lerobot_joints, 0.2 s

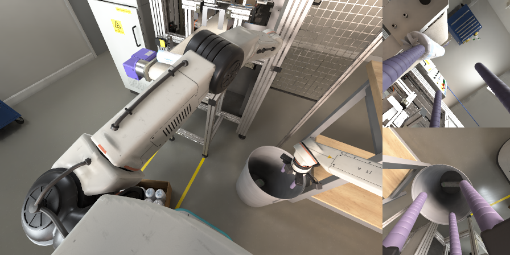R joints 92 46 58 103 49 83 -56, 570 -276 628, 6 -23 -97, -99 -11 -4, 78. L joints 112 -15 -2 40 -11 -130 -45, 749 297 1011, -17 94 -29, -90 -3 43, 116. Torso joints 616. Head 29 53. Camera 122 34 1365, 52 29 -80, 48 -88 0
{"right_j1.pos": 92.1, "right_j2.pos": 45.8, "right_j3.pos": 57.7, "right_j4.pos": 103.1, "right_j5.pos": 49.3, "right_j6.pos": 82.6, "right_j7.pos": -56.5, "right_grip.pos": 67, "left_j1.pos": 112.5, "left_j2.pos": -15.1, "left_j3.pos": -1.8, "left_j4.pos": 40.5, "left_j5.pos": -11.4, "left_j6.pos": -130.2, "left_j7.pos": -44.8, "left_grip.pos": 100, "t1.pos": 615.6, "pan.pos": 28.7, "tilt.pos": 53.3}

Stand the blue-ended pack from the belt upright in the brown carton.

{"right_j1.pos": 92.1, "right_j2.pos": 45.7, "right_j3.pos": 57.7, "right_j4.pos": 103.1, "right_j5.pos": 49.3, "right_j6.pos": 82.6, "right_j7.pos": -56.5, "right_grip.pos": 67, "left_j1.pos": 113.4, "left_j2.pos": -16.1, "left_j3.pos": -1.2, "left_j4.pos": 44.7, "left_j5.pos": -19.2, "left_j6.pos": -124.2, "left_j7.pos": -49.4, "left_grip.pos": 100, "t1.pos": 615.6, "pan.pos": 28.7, "tilt.pos": 53.3}
